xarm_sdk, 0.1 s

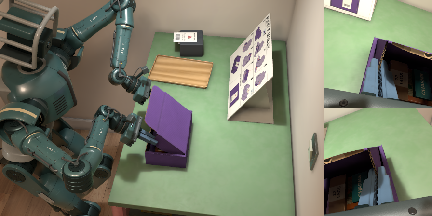R 485 -104 131, 85 0 -53, -5 -100 -7, 2. L 486 105 131, 84 1 -54, 4 -100 5, 2. Base. Camera 713 -1127 1391, -13 68 -72, 99 15 -3
right.set_servo_cartesian([485.0, -104.4, 131.1, -172.0, -57.6, -9.7])
right.set_gripper_position(18)
left.set_servo_cartesian([485.6, 104.5, 130.9, 175.0, -57.2, 6.6])
left.set_gripper_position(18)
base.move(0.0, 0.0, 0.0)

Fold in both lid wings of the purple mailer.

right.set_servo_cartesian([485.6, -105.6, 129.3, -171.9, -57.1, -9.9])
right.set_gripper_position(23)
left.set_servo_cartesian([485.8, 104.6, 131.0, 174.4, -56.9, 7.2])
left.set_gripper_position(23)
base.move(-0.1, 0.0, 0.0)
